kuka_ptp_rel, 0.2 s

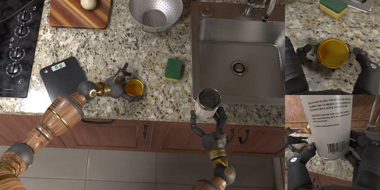R joints 42 -9 37 91 -53 -12, 778 71 174, 50 87 0, 87 -50 0, 70, tips 0 -44 145, 23 43 147, 0 44 147, -23 19 143. L joints 14 24 75 -125 40 -129, 700 374 29, 79 -25 -56, -31 -95 0, 100, tips 0 60 145, 23 -97 134, 0 -58 146, -23 -101 131. Torso joints 905. Camera 282 -82 1379, 28 27 -92, 73 -68 2

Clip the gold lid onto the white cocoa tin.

R: PTP_REL {A1 -0.13, A2 -0.04, A3 0.24, A4 -0.13, A5 0.01, A6 0.13}
R: GRIP(55.0)
L: PTP_REL {A1 0.00, A2 -0.04, A3 -0.05, A4 0.01, A5 -0.05, A6 -0.05}
L: GRIP(100.1)
